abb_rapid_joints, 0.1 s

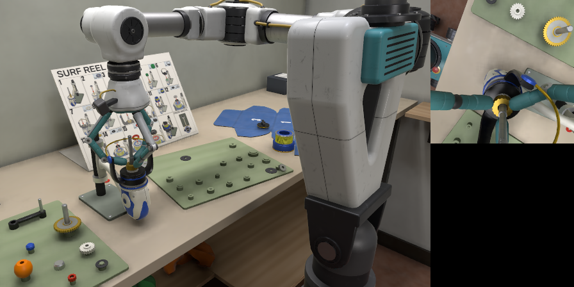R joints 95 5 -87 94 -90 92 -84, 400 154 116, 0 0 -100, 99 -10 0, 21, tips 0 -18 164, 14 8 164, -15 8 164. Torso joints 299. Camera -204 550 486, 63 -67 -39, -73 -69 1
MoveAbsJ [94.7,4.7,-87.4,94.4,-89.6,92.5,-84.2], vmax, fine, tool0;
g_MoveTo 20.9;
Set_thumb [0.0,-18.1,164.2];
Set_index [13.6,7.9,163.5];
Set_middle [-14.6,8.3,163.7];
Set_torso [299.5];

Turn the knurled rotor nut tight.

MoveAbsJ [94.5,4.7,-87.5,94.4,-89.8,92.3,-84.2], vmax, fine, tool0;
g_MoveTo 24.0;
Set_thumb [0.0,-22.1,167.2];
Set_index [18.6,10.9,167.5];
Set_middle [-18.6,11.3,167.7];
